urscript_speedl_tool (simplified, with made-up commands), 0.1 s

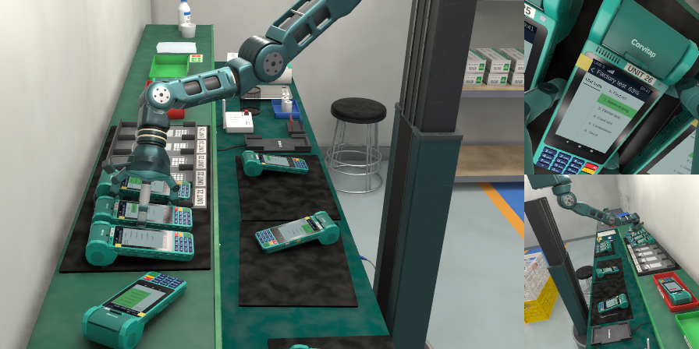R -240 690 1200, -17 99 -2, -11 0 99, 114, tips 0 -61 154, 58 33 152, -58 34 153. Base. Camera 906, 1 44 90, 100 -3 0

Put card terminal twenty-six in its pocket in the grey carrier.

speedl(in_tool([0.000, 0.000, 0.000, 0.00, 0.00, 0.00]), a=5)
rq_move(85)
set_thumb([0.000, 0.052, -0.012])
set_index([0.000, 0.000, 0.000])
set_middle([0.000, 0.000, 0.000])
set_base([0.000, 0.000, 0.00])
